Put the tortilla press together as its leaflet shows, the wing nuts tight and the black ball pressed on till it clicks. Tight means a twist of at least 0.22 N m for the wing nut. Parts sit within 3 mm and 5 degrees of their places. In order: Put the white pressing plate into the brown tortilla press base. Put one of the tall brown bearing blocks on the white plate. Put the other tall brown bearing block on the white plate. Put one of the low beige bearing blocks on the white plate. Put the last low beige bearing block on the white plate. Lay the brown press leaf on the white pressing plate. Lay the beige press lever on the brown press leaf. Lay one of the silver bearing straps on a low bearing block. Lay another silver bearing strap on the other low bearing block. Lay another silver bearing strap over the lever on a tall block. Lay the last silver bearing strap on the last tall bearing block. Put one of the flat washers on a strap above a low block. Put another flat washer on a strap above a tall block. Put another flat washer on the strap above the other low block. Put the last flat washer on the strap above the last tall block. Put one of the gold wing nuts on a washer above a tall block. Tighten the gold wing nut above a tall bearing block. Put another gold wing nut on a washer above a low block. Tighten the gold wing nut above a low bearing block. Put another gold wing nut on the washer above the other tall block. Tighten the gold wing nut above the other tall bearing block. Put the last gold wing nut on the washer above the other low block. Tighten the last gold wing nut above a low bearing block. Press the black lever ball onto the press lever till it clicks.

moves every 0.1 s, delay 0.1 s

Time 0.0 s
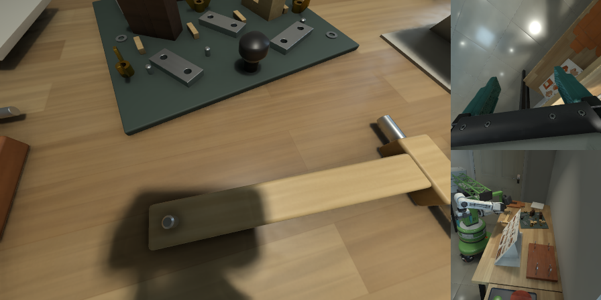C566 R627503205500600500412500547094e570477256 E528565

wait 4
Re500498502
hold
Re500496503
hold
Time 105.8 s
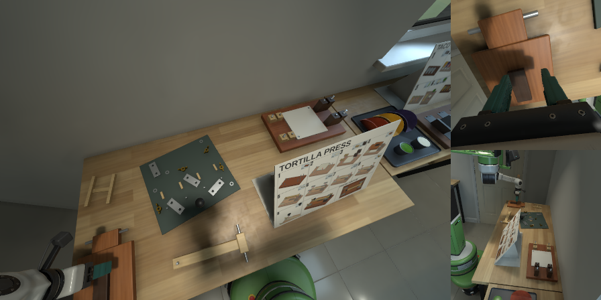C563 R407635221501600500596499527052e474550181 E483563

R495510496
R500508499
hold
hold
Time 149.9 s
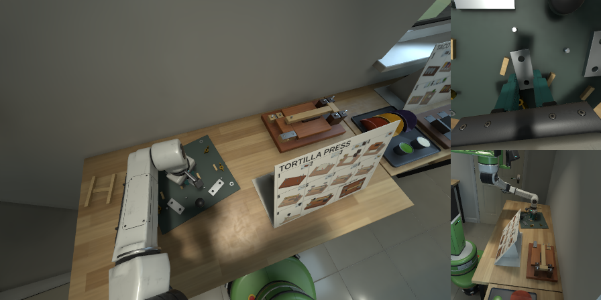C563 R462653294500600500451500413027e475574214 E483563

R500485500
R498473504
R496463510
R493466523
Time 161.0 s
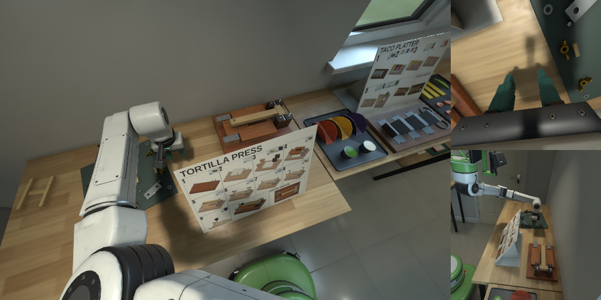C563 R450636309500600501401500487040e468560230 E483563

R466506458500538500500
R466505460500535500500
R469505462500531500500
R474506468500525500500
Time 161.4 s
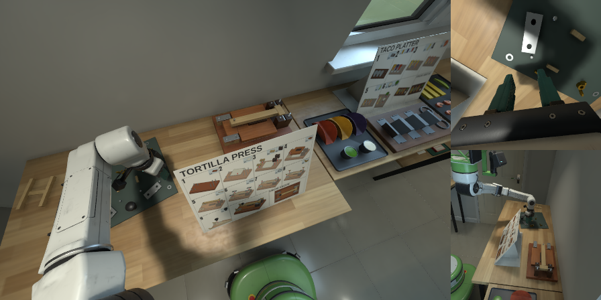C563 R436639292501600501409500541040e467559218 E483563

R481507476500519501500
R490510488500511501500
R496511495
hold
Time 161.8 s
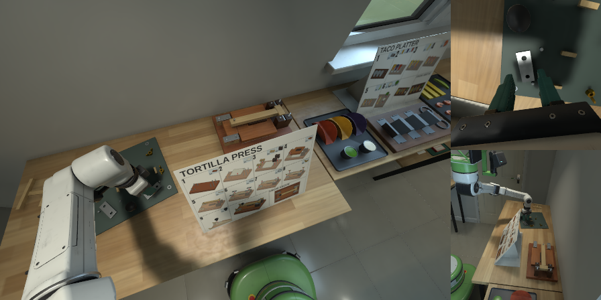C563 R428642281500600501424500565040e468559213 E483563

R500502500
hold
hold
hold
R500505500
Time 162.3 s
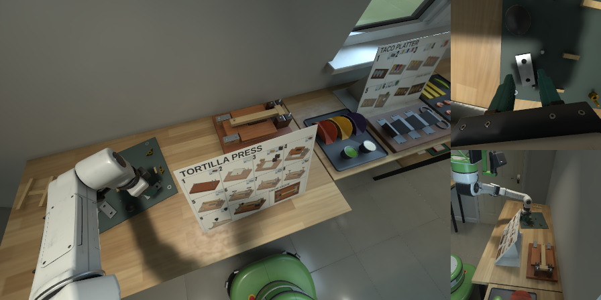C563 R428644281500600500424500565040e468560213 E483563

R500511500499500500500
R500515501e501504509
R500515501
R500512500
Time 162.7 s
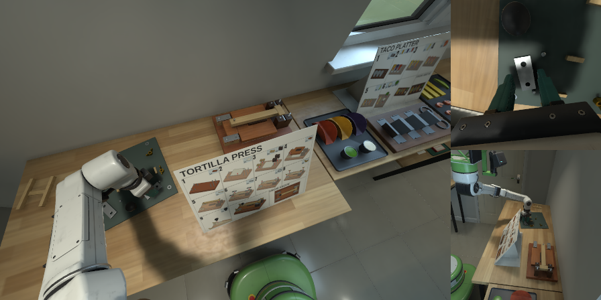C563 R427649282500600499424500565040e469562215 E483563

R500509499
hold
R500501500
hold
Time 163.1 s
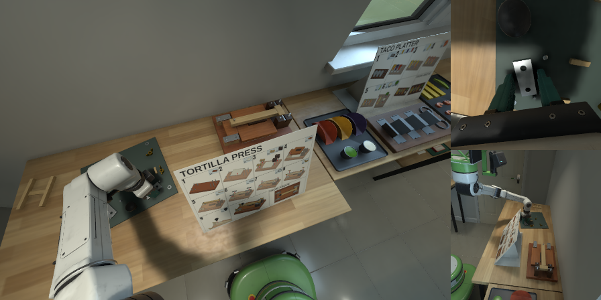C563 R427652281500600500424500565040e469564217 E483563

R500500500500500500483
hold
hold
hold
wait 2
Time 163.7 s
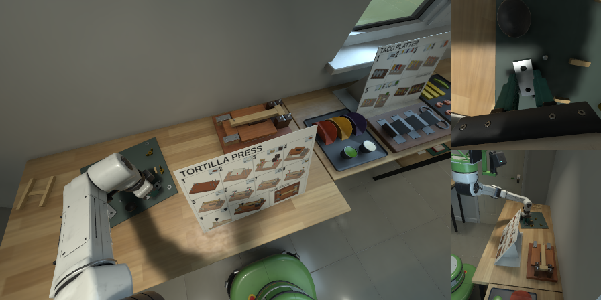C563 R427652281500600499424500565027e469564217 E483563

R500499500500500500495
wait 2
R500491500
R501481501
R505469503500501500500
R513464506500503500490
